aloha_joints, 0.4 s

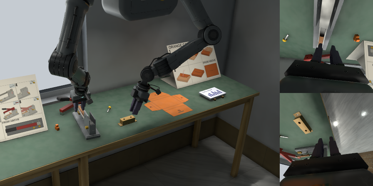R joints -35 22 -62 101 23 -43 -36, -1 7 133, 10 32 -94, -97 24 -2, 22. L joints -22 31 -40 98 7 -46 33, 240 187 96, 32 -6 -94, 19 98 0, 28. Torso joints 677. Base. Camera -1145 941 970, 68 -58 -45, -63 -77 4
[-0.384, 0.541, -0.702, 1.711, 0.121, -0.803, 0.579, 0.30, -0.608, 0.391, -1.083, 1.761, 0.393, -0.753, -0.627, 0.24, 0.677, 0.000, 0.000, 0.000]

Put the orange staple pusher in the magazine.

[-0.432, 0.575, -0.451, 1.652, -0.129, -0.780, 0.802, 0.30, -0.608, 0.391, -1.083, 1.761, 0.394, -0.753, -0.628, 0.24, 0.677, 0.000, 0.000, 0.000]
